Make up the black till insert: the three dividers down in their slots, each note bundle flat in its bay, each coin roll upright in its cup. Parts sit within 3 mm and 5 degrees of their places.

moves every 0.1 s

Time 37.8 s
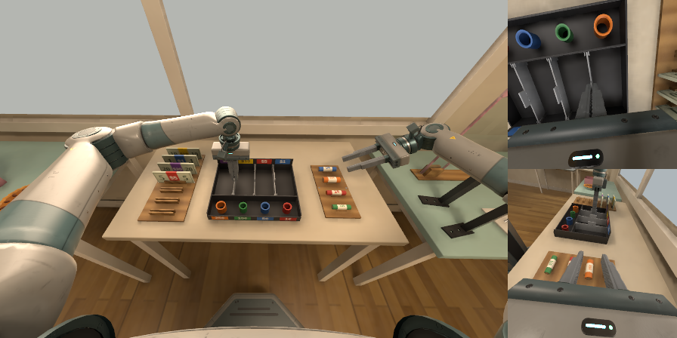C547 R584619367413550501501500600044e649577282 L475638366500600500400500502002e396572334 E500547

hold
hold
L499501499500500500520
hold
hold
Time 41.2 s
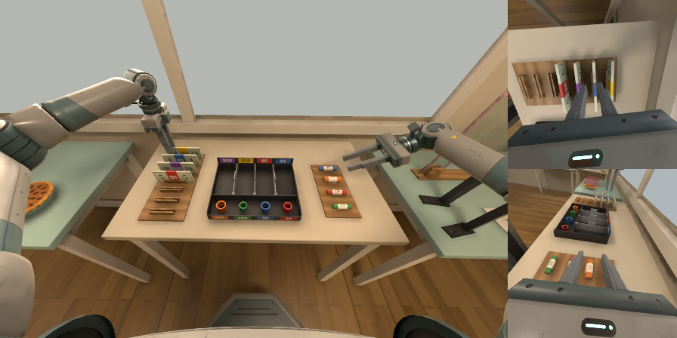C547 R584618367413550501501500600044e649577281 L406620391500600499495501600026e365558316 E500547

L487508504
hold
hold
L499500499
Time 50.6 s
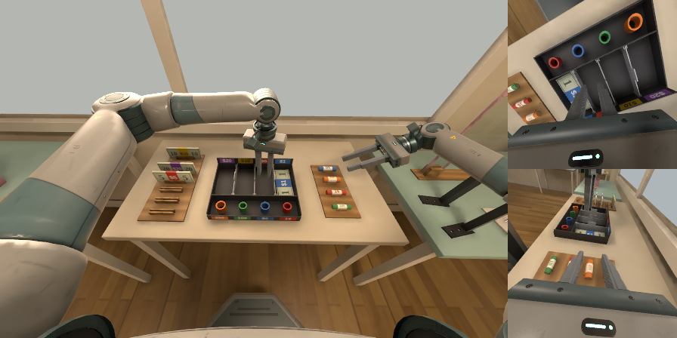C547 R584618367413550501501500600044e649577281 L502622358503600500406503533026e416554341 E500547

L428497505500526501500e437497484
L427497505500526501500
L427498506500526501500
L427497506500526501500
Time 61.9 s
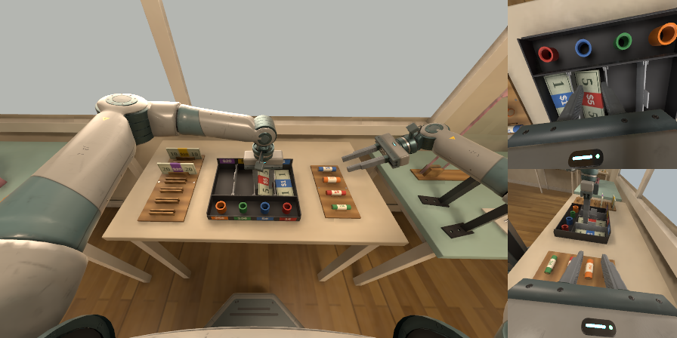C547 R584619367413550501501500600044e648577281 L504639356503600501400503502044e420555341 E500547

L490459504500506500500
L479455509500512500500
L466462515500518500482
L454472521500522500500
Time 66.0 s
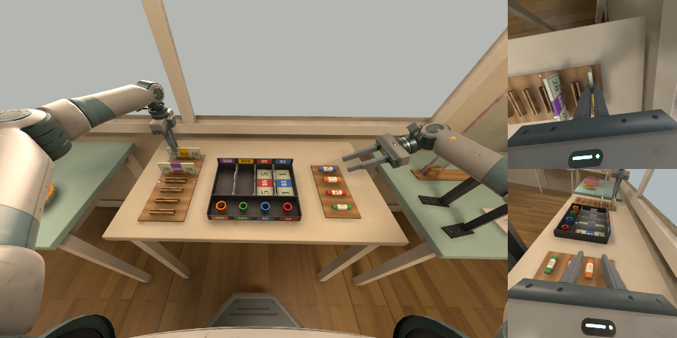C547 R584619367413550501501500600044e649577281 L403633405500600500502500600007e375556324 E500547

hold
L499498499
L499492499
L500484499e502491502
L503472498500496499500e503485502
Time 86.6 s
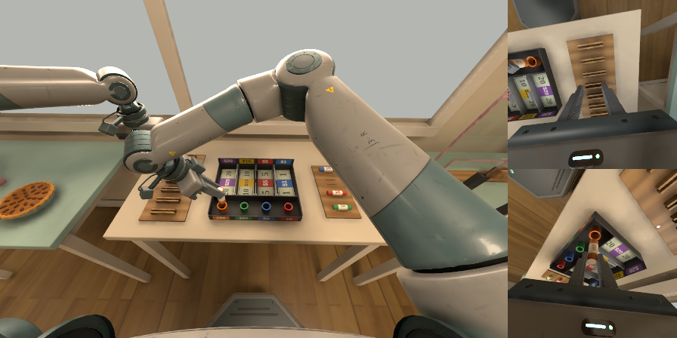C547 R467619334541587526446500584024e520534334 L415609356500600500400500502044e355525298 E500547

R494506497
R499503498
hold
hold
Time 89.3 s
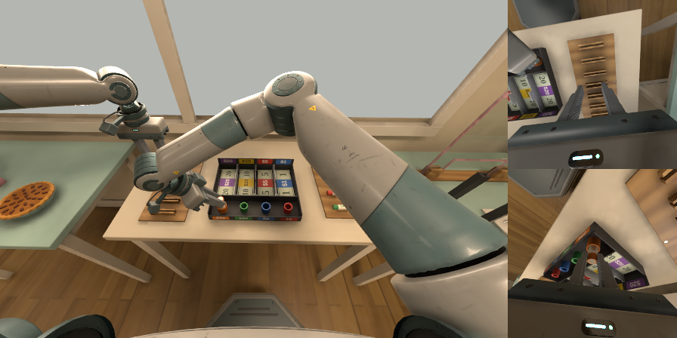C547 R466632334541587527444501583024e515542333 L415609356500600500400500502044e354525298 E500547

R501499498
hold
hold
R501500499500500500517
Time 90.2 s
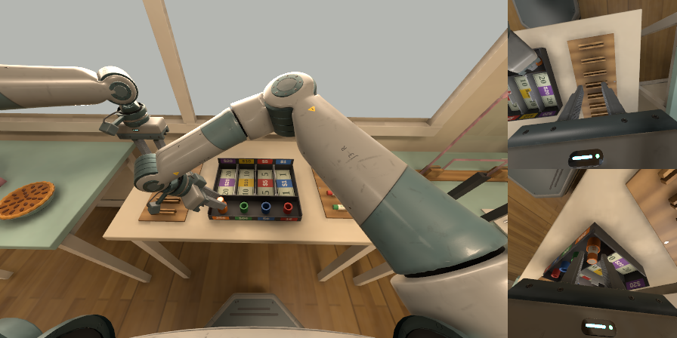C547 R466633334541587527444501583041e515542333 L415609356500600500400500502044e354525298 E500547

R503479497500501502500
R509472497499502504500
R523474497497503509497
R540481498496505515500
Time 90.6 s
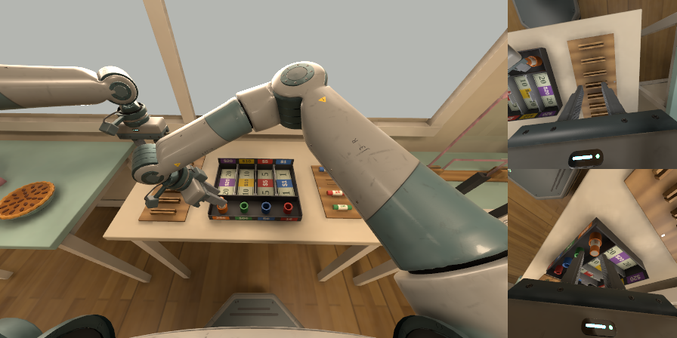C547 R468625333538589526445500583037e521537335 L415609356501600500400501502044e355525298 E500547

R556490499494506520500
R564496500493508523500
R567498499492508524500
R567499499492508524500
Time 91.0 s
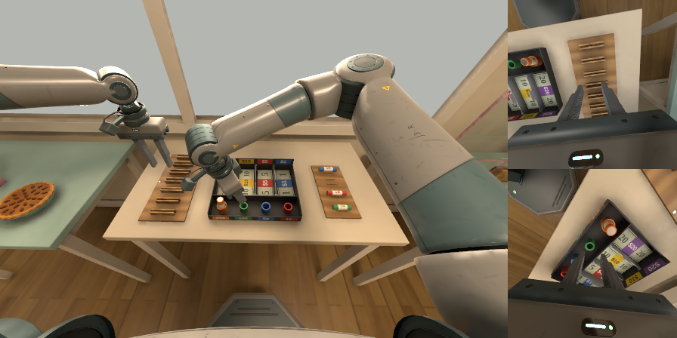C547 R486623333518597517452493587038e554537341 L415609356500600500400500502044e354525298 E500547

R567499499493508524500
R567500499493508523500
R568500499493508523500
R568500499492508524500e624529442
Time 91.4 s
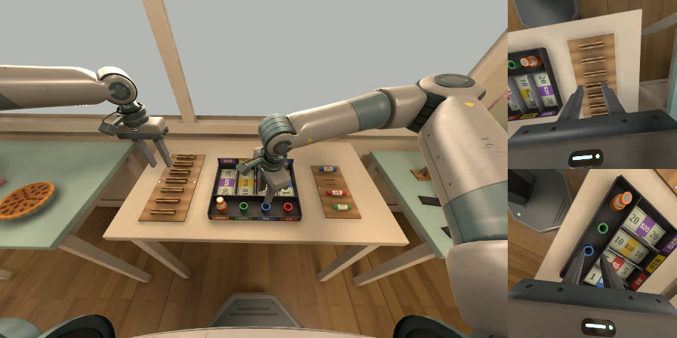C547 R507623334492599509462489592038e596544334 L414609356501600500400501502044e354525298 E500547

R568499499493508524500e620527428
R568499499493508524500e610527417
R568499500493508524500e596525410
R568499500493508524500
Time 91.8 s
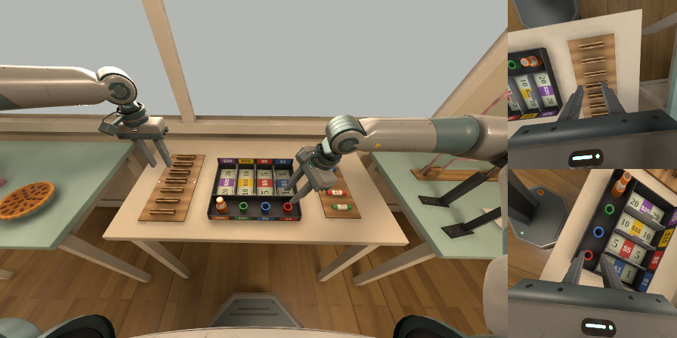C547 R529623334466594502473488596038e633553309 L414609356501600500400501502044e353525298 E500547

R568500500493508524500
R567500501493508524500
R567500501493508524500
R567500501493508524500
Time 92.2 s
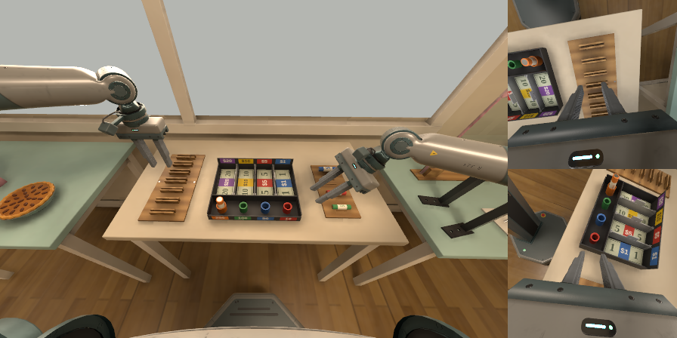C547 R550623334442582499485491598038e653559279 L414609356500600500400500502044e353525298 E500547

R567501500494508524500
R566504500494508524500
R563508500494508523500
R557513500495507521500
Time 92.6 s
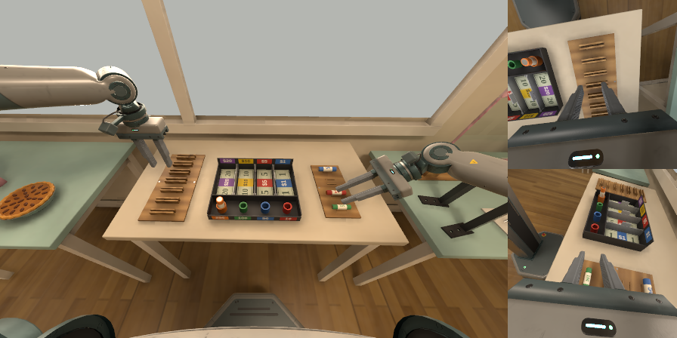C547 R572625334422563499496496600038e659561260 L414609357500600500400500502044e353525298 E500547

R544515500496506517500
R527515500497504511500
R513511500
hold
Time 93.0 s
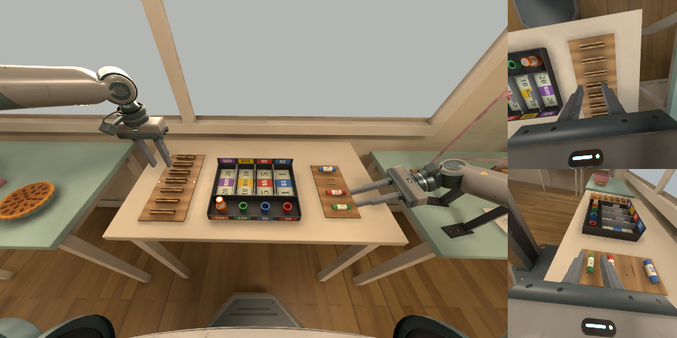C547 R583629335414550502502500600038e660563257 L414609357500600500400500502044e353525298 E500547

R501502499500500500500
hold
hold
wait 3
R497499499
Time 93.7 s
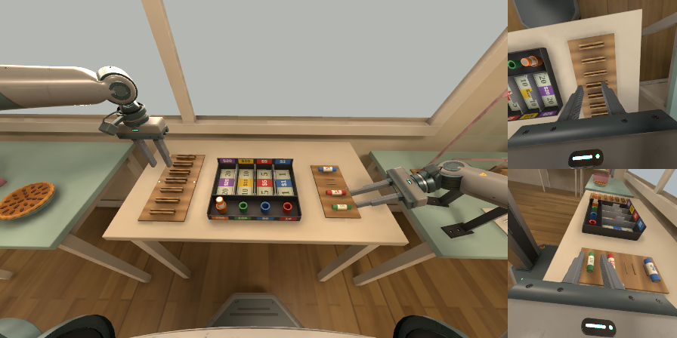C547 R584630335413550502502500600038e660564257 L414609357500600500400500502044e353525298 E500547

hold
hold
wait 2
R500503499
R500509499e498502508
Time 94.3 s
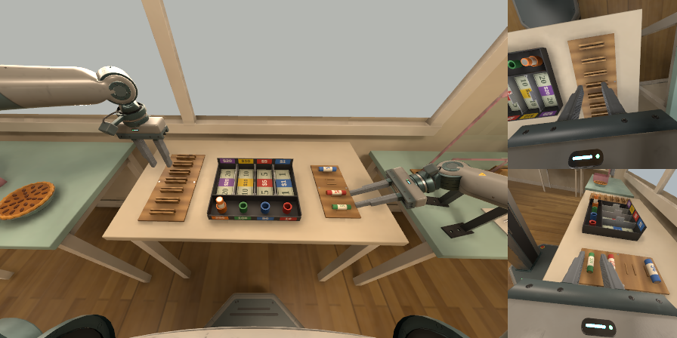C547 R583630335413550502502500600038e660564257 L414609357500600500400500502044e353525298 E500547

R500518499e498502508
R500524500
R500526499
R500523499
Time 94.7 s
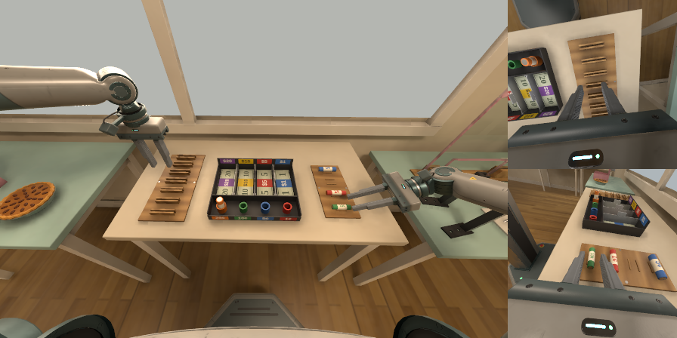C547 R583637335413550502502500600038e659565260 L414609357500600500400500502044e353525298 E500547

R499517498
R499511499
hold
hold
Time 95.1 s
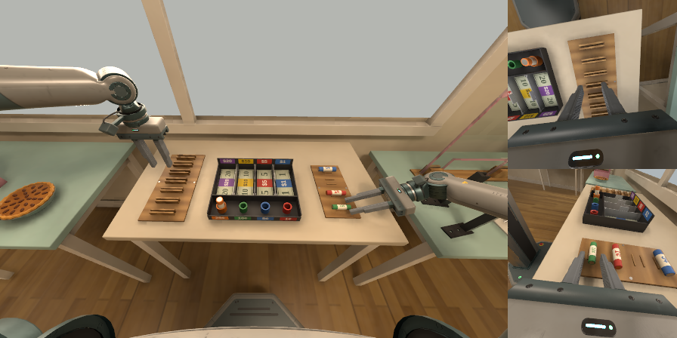C547 R583642335413550502502500600038e658567261 L414609357500600500400500502044e353525298 E500547

hold
R500499499500500500462
hold
hold
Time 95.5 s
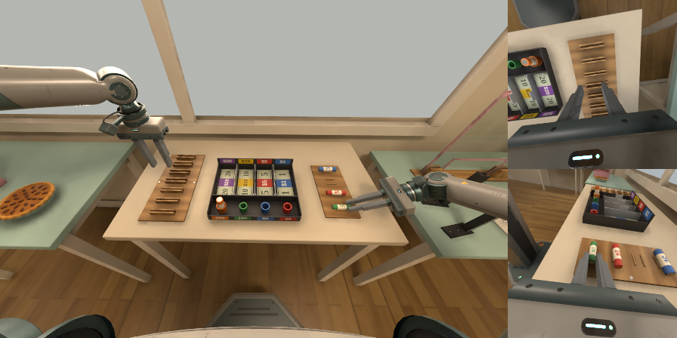C547 R583642335413550501502500600017e658567261 L414609357500600500400500502044e353525298 E500547

hold
R499498499
R498493499
R497485499501500498500
R492472500502498494500
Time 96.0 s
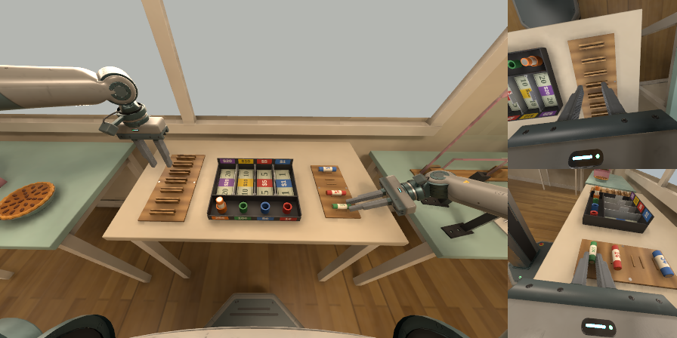C547 R583640335414551502502500600017e658567260 L414609357500600500400500502044e353525298 E500547

R485462500504496488500
R476456500505495483500
R469457500506494480500
R461465499506493479500
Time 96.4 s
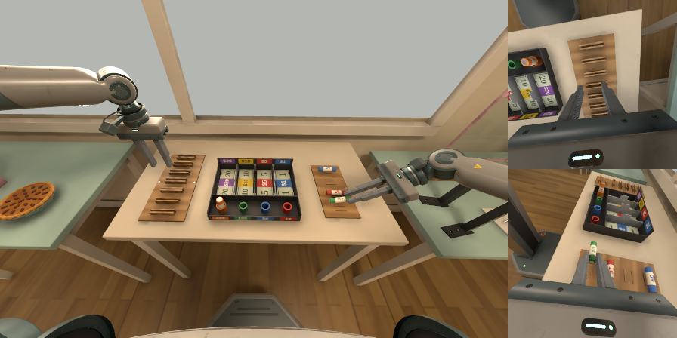C547 R576627335425566500495495600017e659561259 L414609357500600500400500502044e353525299 E500547

R454475499507493478500
R449483499507493478500
R446488499507493477500e481489557
R444490499507493477500
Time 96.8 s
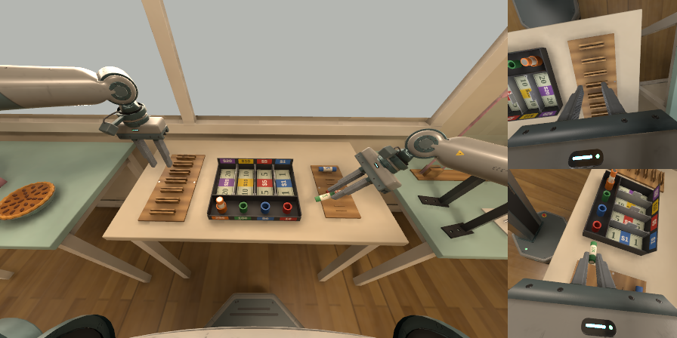C547 R559622335444583500485490598017e656559271 L414609357500600500400500502044e353525299 E500547

R443491499507493477500
R443491499507493477500
R443491499507493477500
R443491498507493477500
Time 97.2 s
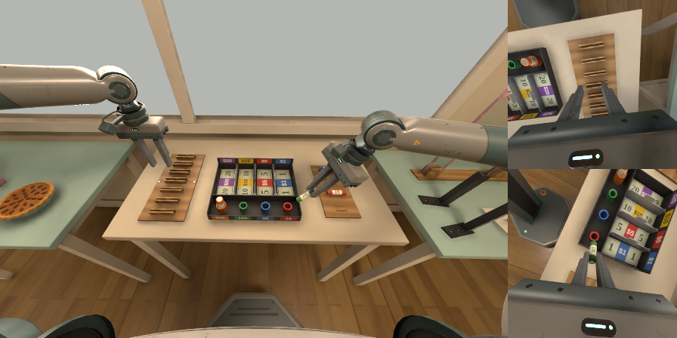C547 R541619335468595503474488596017e643553296 L414608356500600500400500502044e353525298 E500547

R442492498507493477500
R442492498507493477500e406470582
R442493497508493477500e396468574 L500499499
R442493497508493477500e388468564
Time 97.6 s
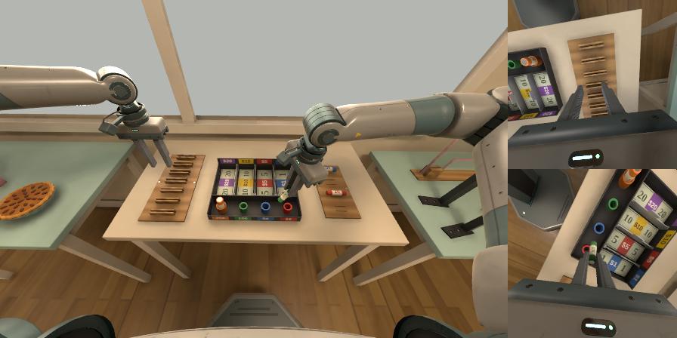C547 R523618334493599509463489592017e616544323 L414609356500600500400500502044e354525298 E500547

R443494497508493477500e383471552
R442493497507493477500e380473540
R442494497507493477500e379477528
R442496496507493477500e380482517
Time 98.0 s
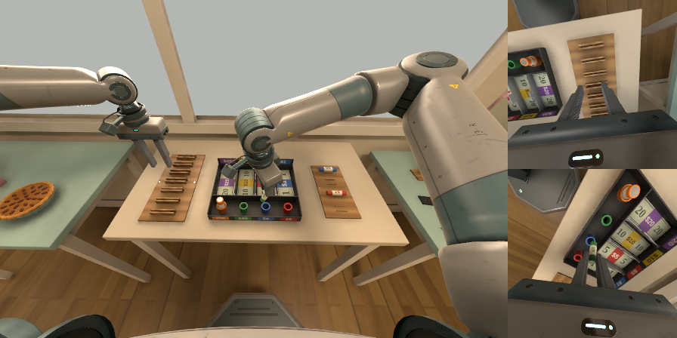C547 R504616334519597517454493589017e578535338 L414609356500600500400500502044e354525298 E500547

R444499496507493478500e382489506
R449504496507493480500
R456509497506494483500e408496491
R470511497504495488500e433495489
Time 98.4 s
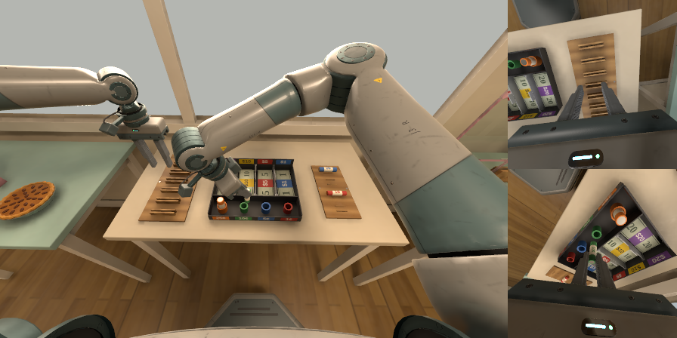C547 R488618333539589525447499585017e543532339 L415609356500600500400500502044e354525298 E500547

R484511498e457493490
R494507499
hold
R501500499500500500500
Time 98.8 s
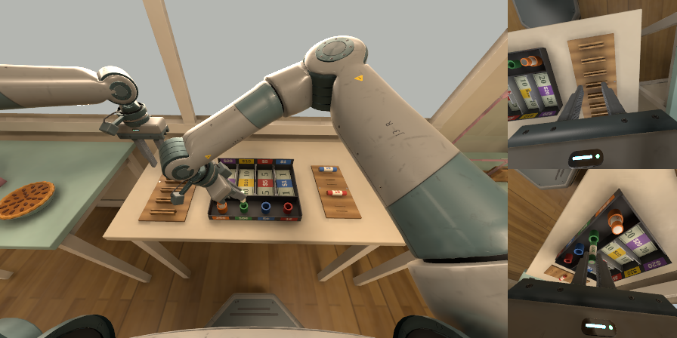C547 R485621333541587527445500584017e532529337 L415609356500600500400500502044e354525298 E500547

hold
hold
hold
hold
R502499499
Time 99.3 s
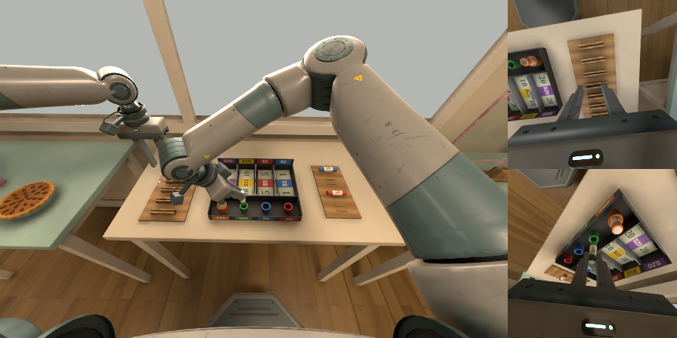C547 R485621333542587527445500584017e532529337 L415609356500600500400500502044e354525298 E500547

R503500499
hold
hold
hold
R501500499
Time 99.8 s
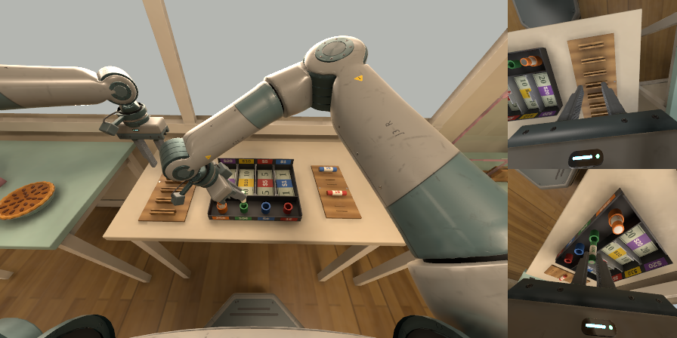C547 R486621333542587527445500584017e532529337 L415609356500600500400500502044e354525298 E500547

R501502499
R501506499
R500509499500499499500
R500511499
